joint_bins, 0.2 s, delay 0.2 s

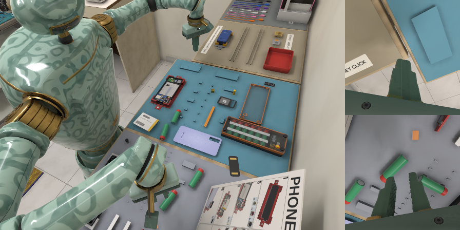R joints 134 70 -113 119 136 -108 -36, 453 -333 72, 0 1 -100, -89 -46 -1, 21. L joints 102 68 -76 110 137 -127 -150, 485 358 71, 0 1 -100, -83 -56 -1, 0. Torso joints 198. Base. Camera 560 -485 610, -17 61 -77, 98 16 -9

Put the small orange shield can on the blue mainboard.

124 136 128 128 122 128 123 49 128 128 128 128 128 128 128 0 128 128 128 128
